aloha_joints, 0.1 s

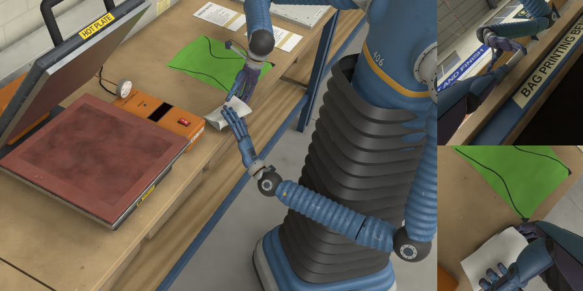R joints 39 59 -58 141 -126 96 26, 465 -211 921, 55 43 -72, -45 -57 -69, 116, tips 15 -27 139, 23 111 142, 6 111 142, -10 111 138. L joints 2 19 -45 103 -20 23 24, 500 -156 795, 58 -76 -29, 0 35 -94, 31, tips 62 -120 84, 27 -160 111, 4 -172 117, -18 -163 112. Torso joints 458. Camera 1073 1242 2157, -27 -68 -68, -95 28 11
[0.038, 0.335, -0.794, 1.800, -0.344, 0.404, 0.427, 0.27, 0.062, -0.120, 0.084, 0.027, -0.160, 0.111, 0.004, -0.172, 0.117, -0.018, -0.163, 0.112, 0.679, 1.035, -1.020, 2.464, -2.192, 1.674, 0.452, 1.00, 0.015, -0.027, 0.139, 0.023, 0.111, 0.142, 0.006, 0.111, 0.142, -0.010, 0.111, 0.138, 0.458]

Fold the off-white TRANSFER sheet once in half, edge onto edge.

[0.062, 0.373, -0.832, 1.840, -0.343, 0.304, 0.471, 0.26, 0.062, -0.120, 0.084, 0.027, -0.161, 0.111, 0.005, -0.172, 0.118, -0.018, -0.162, 0.112, 0.665, 1.040, -1.020, 2.465, -2.204, 1.647, 0.457, 1.00, 0.015, -0.027, 0.140, 0.023, 0.111, 0.142, 0.002, 0.128, 0.140, -0.011, 0.112, 0.137, 0.457]
